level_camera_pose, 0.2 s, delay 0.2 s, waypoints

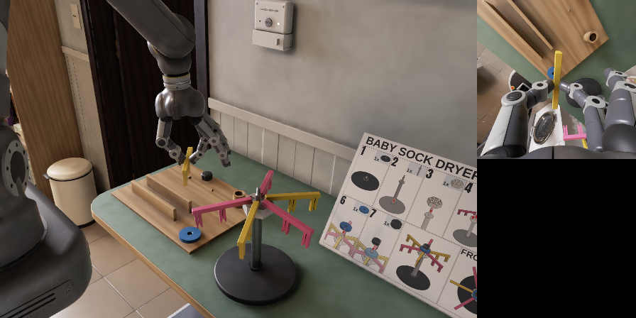R -122 440 860, 7 100 1, 100 -7 0, 6, tips 0 -16 176, 30 95 176, 0 14 178, -30 95 176. Base. Camera 1497, 0 46 89, 100 -1 0
R470610465507600501600493500006t500500500i500500500m500500500r500500500 B500500500

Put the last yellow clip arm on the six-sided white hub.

R479604455504600494562493422000t500513495m500481492r500499500 B501500500
